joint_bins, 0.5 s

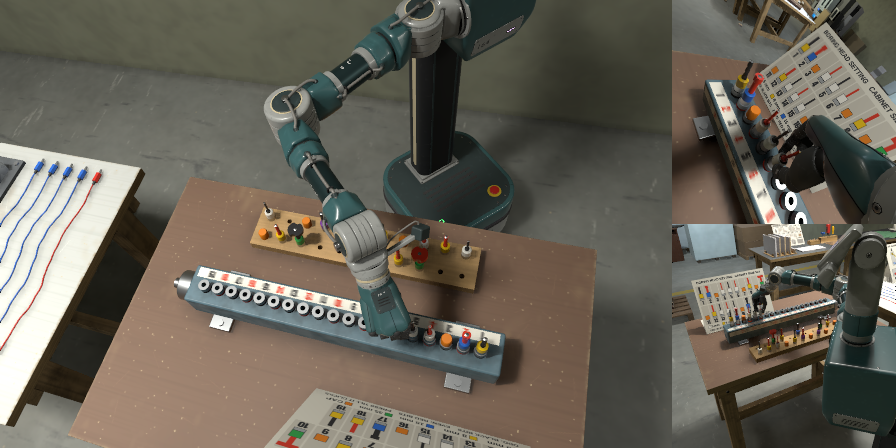R joints 85 84 -79 82 82 -59 11, 541 -540 910, 1 -1 -100, 98 -19 1, 6, tips 15 31 124, 16 59 125, 7 45 62, -10 42 56, -22 42 51. Torso joints 575. Base. Camera 808 -673 1874, -47 13 -87, 49 86 -13

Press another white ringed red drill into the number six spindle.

130 127 130 128 129 121 128 0 127 123 130 127 133 131 128 128 128 128 128 128 128 128 128 128 128 128 128
